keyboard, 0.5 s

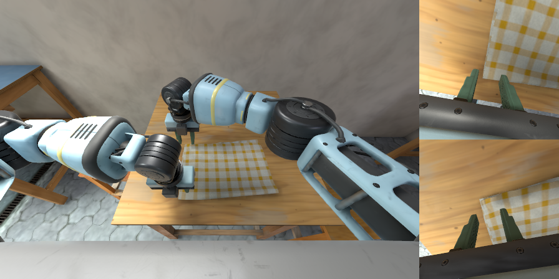R -93 441 342, -1 100 -6, 100 1 0, 39. L -95 441 151, 0 100 6, 100 0 1, 37. Base. Head 0 52. Camera 1247, 0 78 62, 100 0 0

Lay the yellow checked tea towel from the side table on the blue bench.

R> f33 s3 l2 L> d4 f34 w2 l1
